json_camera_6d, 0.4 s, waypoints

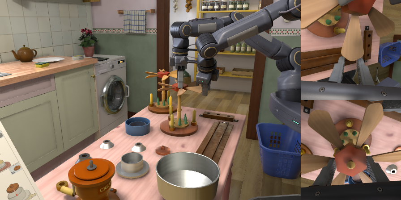R 128 -73 1089, 1 95 31, -3 31 -95, 59. L 231 -40 1032, 15 66 73, 45 -71 55, 24. Base. Camera 482, -1 -95 -31
{"right": {"position": [0.128, -0.073, 1.089], "rotation": [0.999, -0.004, -0.037, -0.034, 0.307, -0.951], "gripper": 0.059}, "left": {"position": [0.231, -0.040, 1.032], "rotation": [-0.880, -0.245, 0.407, 0.450, -0.707, 0.546], "gripper": 0.024}, "base": [0.000, 0.000, 0.000]}

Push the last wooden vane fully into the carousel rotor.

{"right": {"position": [0.130, -0.073, 1.088], "rotation": [0.999, -0.005, -0.037, -0.034, 0.306, -0.951], "gripper": 0.050}, "left": {"position": [0.226, -0.041, 1.034], "rotation": [-0.880, -0.246, 0.407, 0.450, -0.707, 0.545], "gripper": 0.024}, "base": [0.000, 0.000, 0.000]}
